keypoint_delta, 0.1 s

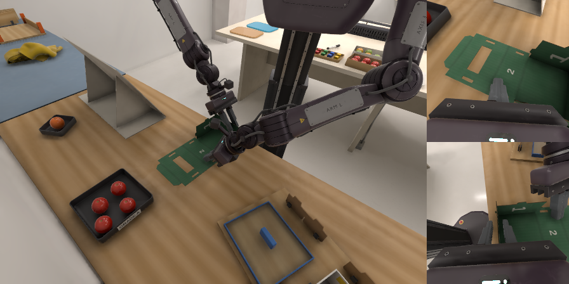R 83 523 635, 46 76 -46, -71 0 -71, 22. L -9 556 504, -59 76 27, 43 0 90, 0. Base. Camera 1373, 1 69 72, 100 -2 0

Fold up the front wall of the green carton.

R500504500500501499500501499 L501503501504502504500502495 B500500500
